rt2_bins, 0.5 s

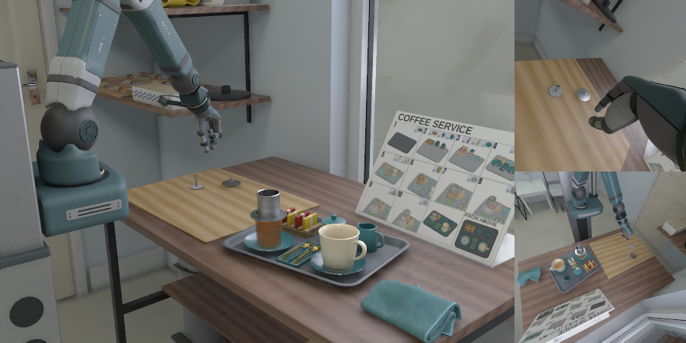R 511 225 167, 1 -2 -100, 90 44 0, 4, tips 15 32 124, 16 60 125, 6 43 72. Base. Camera -287 -1201 586, 53 79 -29, 83 -56 -2

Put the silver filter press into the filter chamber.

0 139 206 90 129 130 154 230 129 128 128 128 128 128 128 128 128 128 128 128
